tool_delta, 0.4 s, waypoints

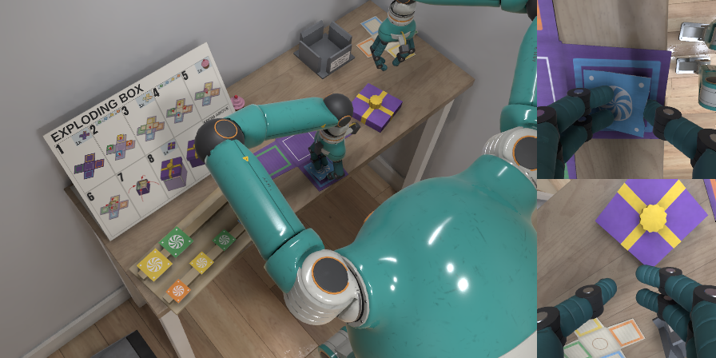R 309 1111 1035, 1 100 -1, -99 1 -15, 16, tips 0 -17 145, 12 16 146, -12 16 146. L 141 1219 778, -1 100 0, 53 1 -85, 22, tips 0 20 145, 12 -19 147, -12 -18 147. Base. Camera 2021, 0 85 52, 100 0 0

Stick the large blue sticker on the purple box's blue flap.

R500500500500500500501t500499500i500500500m500500500 L501500506493500497500t500500500i500501500m500500500 B500500500
